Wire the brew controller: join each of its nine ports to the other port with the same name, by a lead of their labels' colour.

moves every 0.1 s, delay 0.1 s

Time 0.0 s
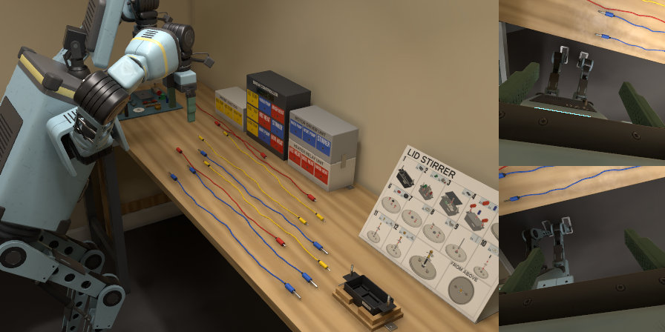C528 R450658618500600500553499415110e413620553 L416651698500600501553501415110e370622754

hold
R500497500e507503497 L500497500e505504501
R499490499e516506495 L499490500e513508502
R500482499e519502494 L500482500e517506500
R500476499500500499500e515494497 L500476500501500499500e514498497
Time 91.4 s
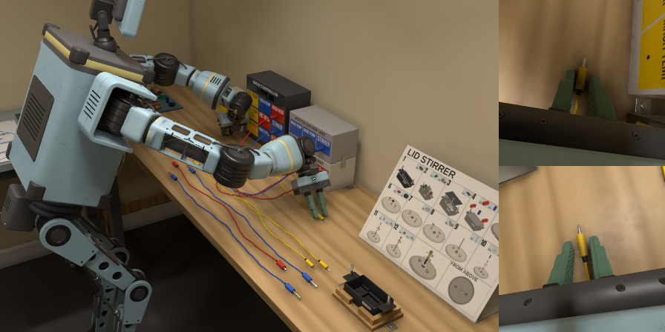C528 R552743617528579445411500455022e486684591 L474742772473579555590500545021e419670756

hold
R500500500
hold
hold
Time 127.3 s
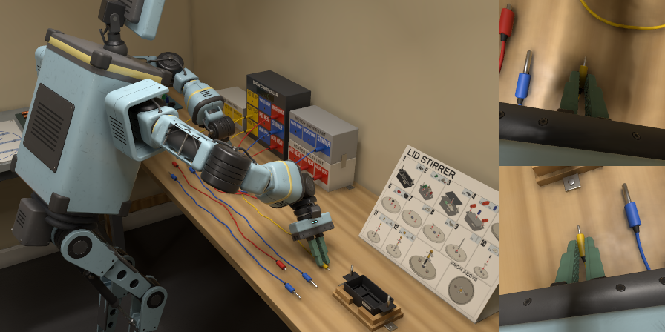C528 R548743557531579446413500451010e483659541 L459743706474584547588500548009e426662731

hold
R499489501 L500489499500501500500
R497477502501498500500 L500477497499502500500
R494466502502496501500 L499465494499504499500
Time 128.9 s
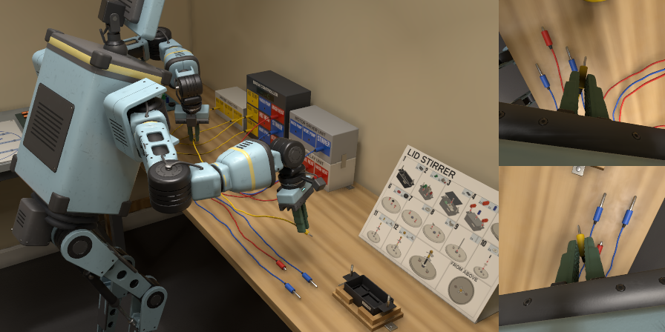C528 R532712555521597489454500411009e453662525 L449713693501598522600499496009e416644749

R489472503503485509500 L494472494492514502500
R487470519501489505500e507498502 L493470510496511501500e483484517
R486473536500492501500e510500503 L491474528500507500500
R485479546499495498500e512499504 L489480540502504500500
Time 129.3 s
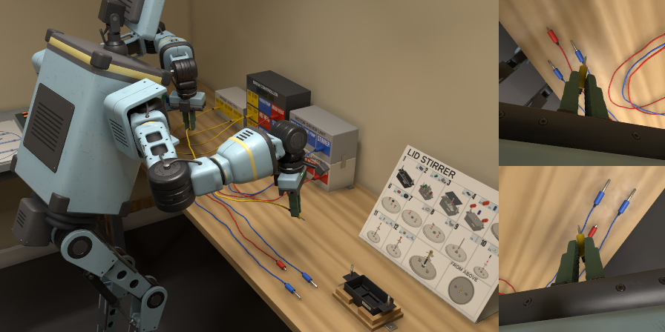C528 R527701560512599496472500404009e453661525 L446701694503599513598500478009e411640755

R484485550499497497500e517497506 L488485545503503499500
R483490551499497498500e521497508 L487489547503503499500
R484490551500497497500e525495510 L487489547503503499500
R484493551500497497500e528495513 L486492548504503500500
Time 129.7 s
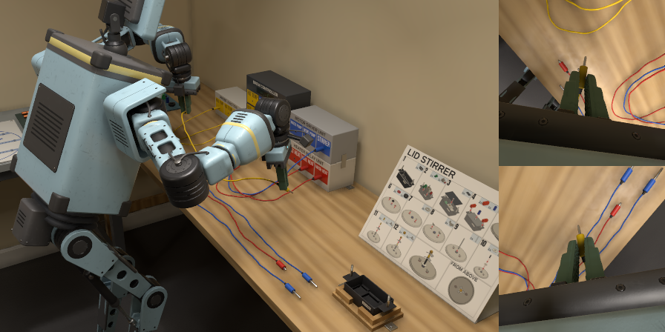C528 R520695582517599496478499403009e460660528 L441695714505599516596499473009e396636767

R484492551499498497500 L486492548504502499500
R484494551499498498500 L486494548504502499500
R484493552500498497500 L486493549504502499500
R484494552500498497500 L486494549503502500500
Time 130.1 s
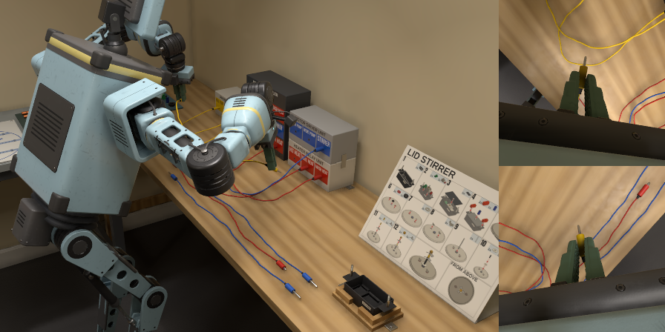C528 R513692605522598495481500402009e475656535 L435691735507598521595500470009e378636777

R484494551499498497500 L486494548503502499500e458503511
R484495551499498497500 L486494548504502499500e458502509
R484495552500498496500 L486494549504502499500e460502506
R484495552500498496500 L487495548504502499500
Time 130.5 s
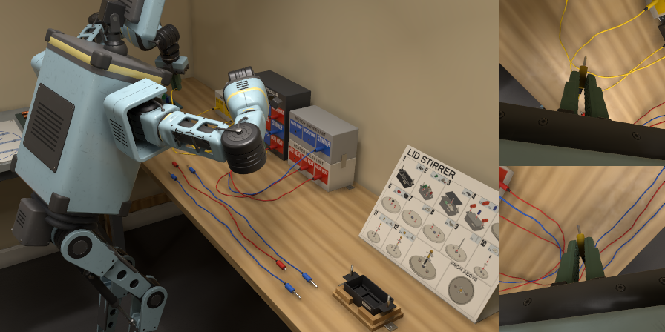C528 R506689628527596495484499401009e494651552 L429689756509596525594500466009e360637782

R485494552500497497500e531484559 L488495547504502498500
R485495552500497497500e525484560 L488496546504502498500
R484495552500497496500e519480563 L488495544503502499500
R483495552500497496500e511476562 L489494543503503499500
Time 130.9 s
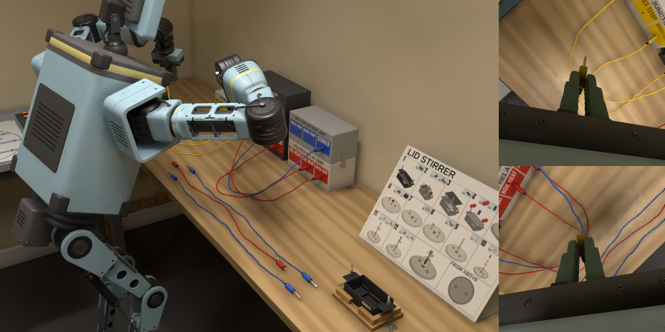C528 R499687650532595496488500401009e508645578 L423687776512595530593500463009e345640784

R484495552500497497500e504471559 L491495542504503498500
R484496552500496497500e499476559 L492496539504503498500
R484496552500496496500e494478558 L493496537503504499500
R484496553500495496500e488477557 L496496534503505499500
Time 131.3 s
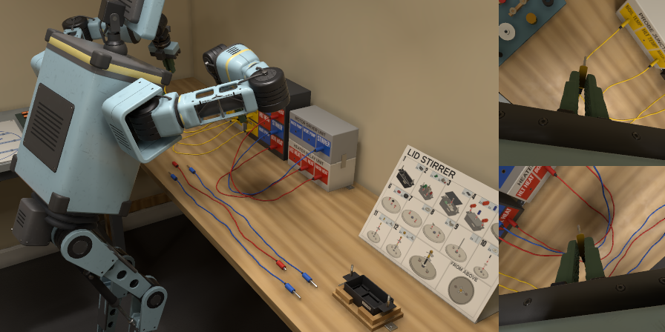C528 R492685673537593497493499400009e510634605 L420685794515593534591500459009e335642783

R485496553501494496500e485482553 L497496531503505498500
R485496553501494496500 L500497526503506498500
R484497553501493496500 L504497520503507498500
R485498553501490496500 L511498510503509498500
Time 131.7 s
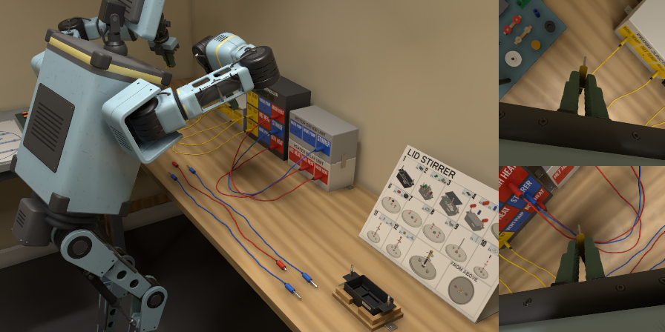C528 R486683697543590500501500400009e504627629 L419683807520591536587500451009e331644783

R486499554501488496500 L518500500503511498500
R488500554502486495500 L529504484502514498500
R490502554502483495500 L538509472501517498500
R495503552502483495500e481503528 L542518470502517498500e526501504
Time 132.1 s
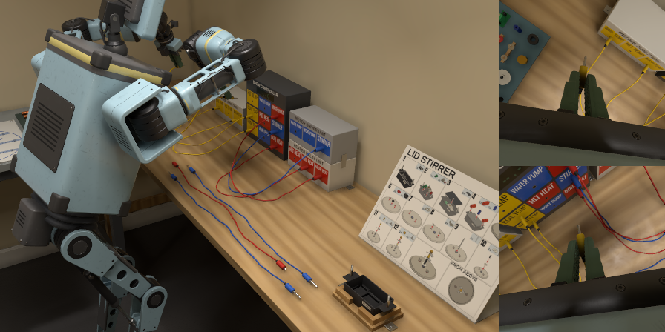C528 R480683720549587510519500402009e495627648 L429684804530589534577499436009e334644783

R500504550503484495500 L542526475502515498500e527503503
R505505544503487495500 L540533483501512497500
R510506538503489496500 L536540490501510497500
R514507533503491497500 L533544495502508497500
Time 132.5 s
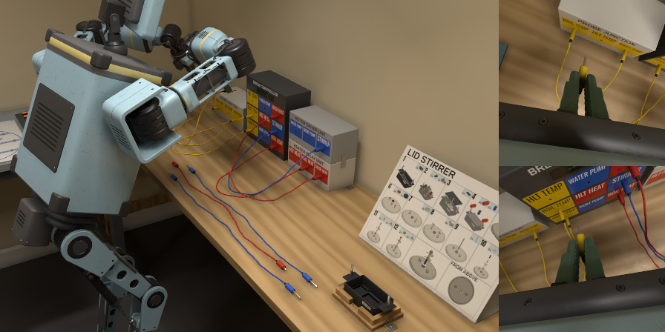C528 R480685740551583523539501408009e487629659 L446697795539588529561498421009e346646785

R516509529503493497500 L531546498502507497500
R517514525502494497500 L529547501502506497500
R517520522502495497500 L526547504501504497500
R516527517 L521544506501502498500
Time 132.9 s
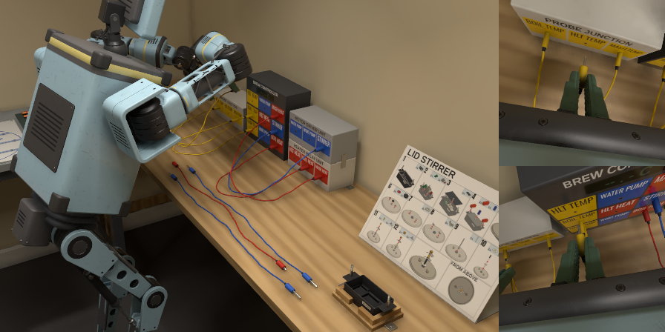C528 R487690753552580531549501413009e485634664 L460717794545585526553498415009e357655785

R514531512501498500500 L515539507
R511528507 L510531507500500500500e515512496
R508521504 L507522505
R504511502 L504511503
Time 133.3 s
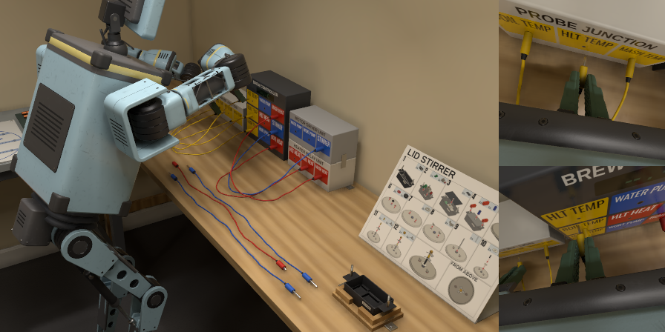C528 R492702757552579533551502414009e484642667 L466732796546585526551498414009e365663783

hold
R500500500
hold
hold
R502500500499499500500 L502499503500501500500
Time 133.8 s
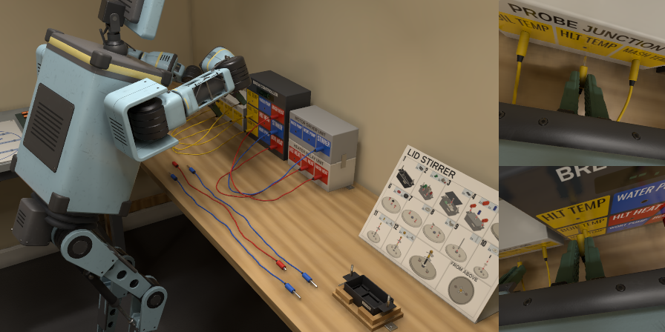C528 R493704758552579533551502414009e484644667 L466734797546585526551498414009e367664782

R504499501 L504499505500502500500
R506499502500499500500 L505499505
R506500503 L506500504
R506500503 L506500504
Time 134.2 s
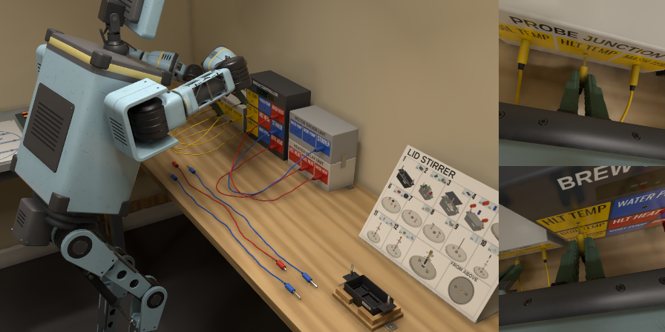C528 R495704758552579533552502415009e484644667 L468734798547585525550498413009e368664782

R505500503 L505500504
R504500502 L504499502
L503499501
hold
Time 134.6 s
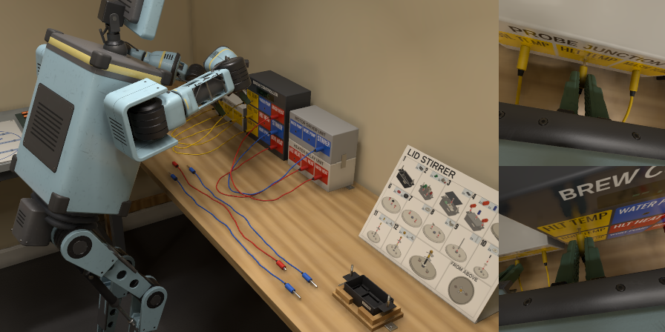C528 R496704759551579533552502415009e484645667 L469734799546585525550498413009e370665782

hold
R506500503 L506500504
R510500505 L511500506
R512500507 L512499508
R514500508 L513500509
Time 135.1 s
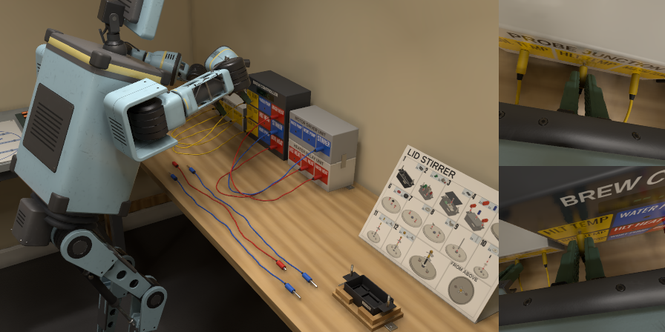C528 R497704760551580533552501415009e484646668 L471734800546585525550498413009e372665781

R512500506 L512500508
R512500506
hold
hold
R505500502 L504499503
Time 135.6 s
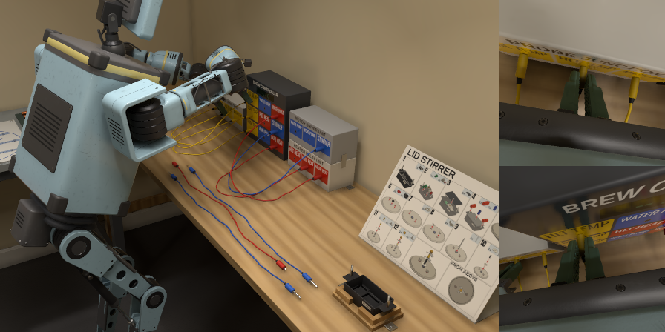C528 R498704760550580532552501415009e483646668 L471734801545586524550498413009e374665780

R499500499 L499499499
R498500499 L498499498
hold
R499499499
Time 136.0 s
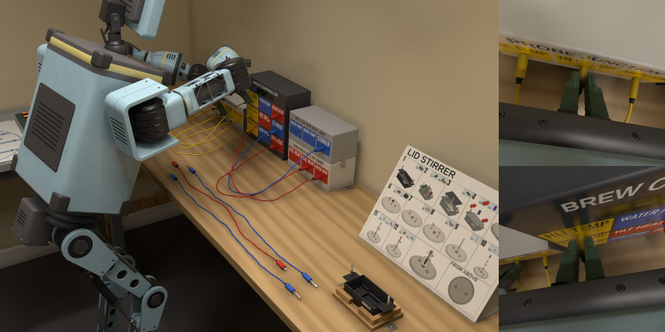C528 R498704760551579533552502415009e484645667 L471734801546585525550498413009e372665781

hold
L500500500 B500500500
hold
hold
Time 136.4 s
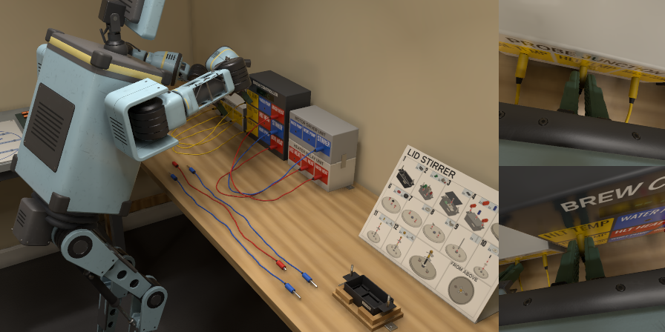C528 R498704760552579533552502415009e484645668 L471734801547585525550498413009e372665781

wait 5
R499499499500500500518 L500500500500500500519
hold
hold
hold
